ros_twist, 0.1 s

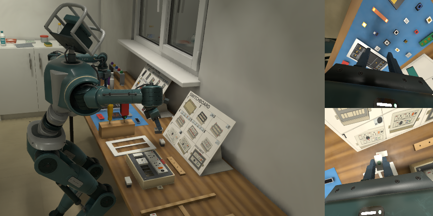R 438 -183 109, 40 -6 -92, -15 -99 0, 21. L 299 457 117, 0 -1 -100, 91 41 0, 48. Base. Camera -203 -1465 814, 42 82 -38, 90 -42 9

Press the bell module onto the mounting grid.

right_twist: {linear: {x: -0.120, y: -0.192, z: 0.004}, angular: {x: 0.02, y: -0.02, z: 0.12}}
right_gripper: {position: 0.010}
left_twist: {linear: {x: 0.000, y: 0.000, z: 0.000}, angular: {x: 0.00, y: 0.00, z: 0.00}}
left_gripper: {position: 0.048}
cmd_vel: {linear: {x: 0.000, y: 0.000}, angular: {z: 0.00}}
